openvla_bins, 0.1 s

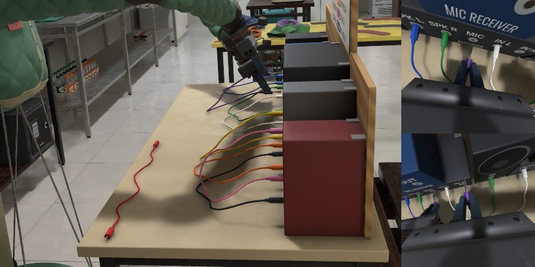R 195 -196 1796, 55 81 20, -14 33 -93, 11. L 224 -149 1963, 55 81 20, -14 32 -94, 11. Base. Camera 567, -7 -94 -32

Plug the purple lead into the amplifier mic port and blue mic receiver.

128 128 128 128 128 128 0 130 128 128 129 129 129 0 128 128 128
